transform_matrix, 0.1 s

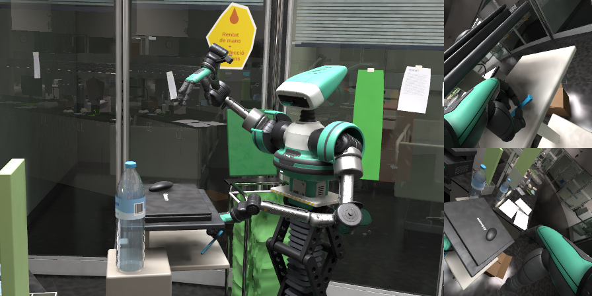R 441 -160 1514, 0 0 -100, 100 0 0, 96, tips 15 -12 123, 21 106 124, 4 106 125, -13 107 122, -28 104 102. L 478 43 1030, 14 -22 -97, -50 83 -26, 0, tips 18 -36 107, 19 -56 107, 6 -44 66, -10 -42 59, -21 -41 53. Camera 1521 1549 1697, -57 -80 -17, -82 57 3
right matrix: 0.000 1.000 0.000 0.441 1.000 0.000 0.000 -0.160 0.000 0.000 -1.000 1.514; gripper: 0.096; thumb: 0.015 -0.012 0.123; index: 0.021 0.106 0.124; middle: 0.004 0.106 0.125; ring: -0.013 0.107 0.122; little: -0.028 0.104 0.102
left matrix: -0.856 -0.498 0.135 0.478 -0.516 0.828 -0.217 0.043 -0.004 -0.256 -0.967 1.030; gripper: 0.000; thumb: 0.018 -0.036 0.107; index: 0.019 -0.056 0.107; middle: 0.006 -0.044 0.066; ring: -0.010 -0.042 0.059; little: -0.021 -0.041 0.053

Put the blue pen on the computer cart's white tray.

right matrix: 0.000 1.000 0.000 0.441 1.000 0.000 0.001 -0.160 0.001 0.000 -1.000 1.514
left matrix: -0.855 -0.499 0.141 0.507 -0.518 0.827 -0.216 0.030 -0.009 -0.258 -0.966 1.015; thumb: 0.018 -0.040 0.105; index: 0.020 -0.052 0.106; middle: 0.006 -0.045 0.064; ring: -0.010 -0.043 0.057; little: -0.021 -0.042 0.052
